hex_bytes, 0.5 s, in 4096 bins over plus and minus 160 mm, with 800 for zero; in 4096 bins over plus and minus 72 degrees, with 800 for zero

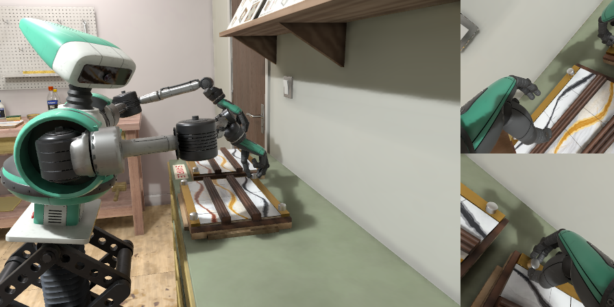R 74 390 1219, 0 100 0, 98 0 22, 17, tips 15 31 125, 24 63 126, 6 63 125, -10 40 66, -21 39 59. L 7 292 1475, 0 100 0, -99 0 11, 65, tips 15 -7 124, 24 -87 125, 6 -87 125, -10 -40 66, -21 -40 59. Base. Camera 463, 0 25 97, 100 2 0

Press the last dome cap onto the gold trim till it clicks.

80A7FB7C8800800800FCB80D8297F38057EB7FD8007FB7FC8008047CF8098007D480080080080080080050F800800800800800800800800800800800800800800800800800800
